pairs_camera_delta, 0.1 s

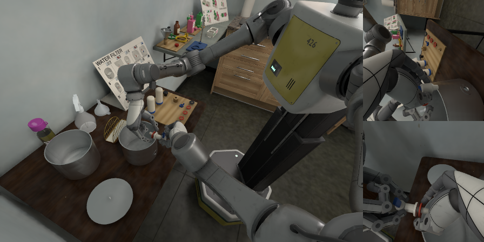R -115 51 656, 50 61 61, -49 78 -39, 21, tips 14 25 134, 17 77 136, 7 47 78, -11 43 70. L -69 68 644, -71 22 67, -43 62 -66, 15, tips 16 -35 134, 25 -67 135, 7 -65 135, -11 -47 60. Base. Camera 710, 9 -67 -73

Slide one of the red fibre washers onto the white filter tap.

R: position x=-6 y=-7 z=-7 grip=-1 thumb thumb_x=+0 thumb_y=-1 thumb_z=+0 index index_x=+0 index_y=-1 index_z=+0 middle middle_x=+0 middle_y=+0 middle_z=+2 ring ring_x=+0 ring_y=+0 ring_z=+0 | L: position x=+0 y=+0 z=+0 rotation rx=-0.1 ry=+0.0 rz=+0.0 grip=-14 thumb thumb_x=-2 thumb_y=-19 thumb_z=-7 index index_x=-2 index_y=+12 index_z=-4 middle middle_x=+0 middle_y=+7 middle_z=-3 ring ring_x=+0 ring_y=+0 ring_z=+0 | base forward=+0 left=+0 turn_left=+0.0
